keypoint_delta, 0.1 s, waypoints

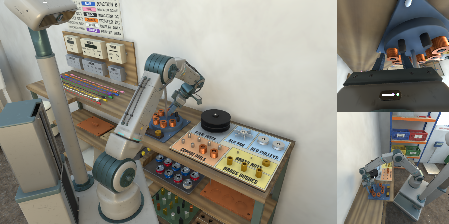R -16 618 1104, -60 80 8, -14 -1 -99, 45. Base. Camera 668, -2 49 87, 100 4 0

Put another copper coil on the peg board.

R500500500497500476504501525 B500500500
